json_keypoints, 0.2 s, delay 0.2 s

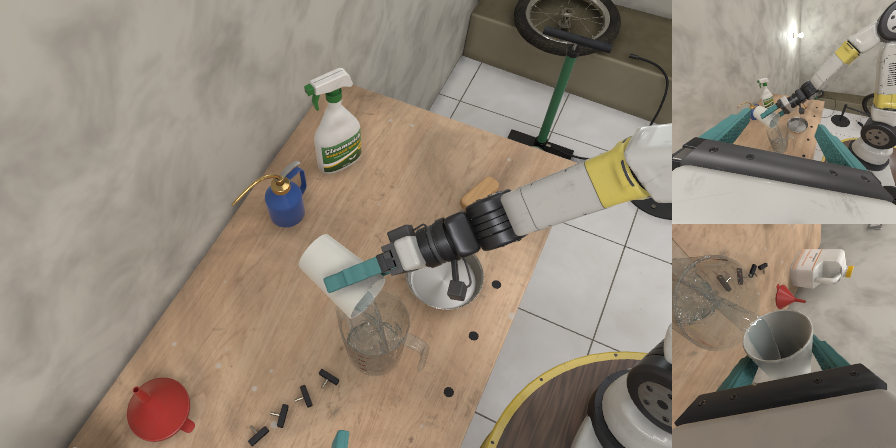R 597 -74 217, 71 54 -45, 8 57 82, 81. L 385 185 488, 36 -85 -39, -93 -27 -27, 110. Camera 354 292 1112, 29 -43 -85, -88 -47 -6
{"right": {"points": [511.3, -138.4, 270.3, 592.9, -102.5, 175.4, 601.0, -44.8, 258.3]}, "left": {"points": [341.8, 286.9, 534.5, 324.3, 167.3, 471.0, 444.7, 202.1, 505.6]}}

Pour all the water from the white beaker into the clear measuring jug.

{"right": {"points": [496.7, -135.8, 263.7, 593.0, -96.3, 187.3, 581.2, -38.2, 262.1]}, "left": {"points": [341.9, 286.8, 534.4, 324.4, 167.3, 470.9, 444.8, 202.0, 505.6]}}
